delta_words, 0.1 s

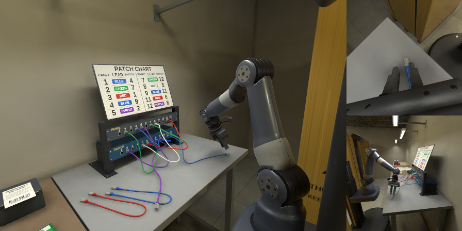R 272 390 905, 45 88 14, 31 0 -95, 22. Base. Camera 1298, -1 22 97, 100 3 0

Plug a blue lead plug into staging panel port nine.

R down 3 tipaway 1 cw 1 close 3 B500500500
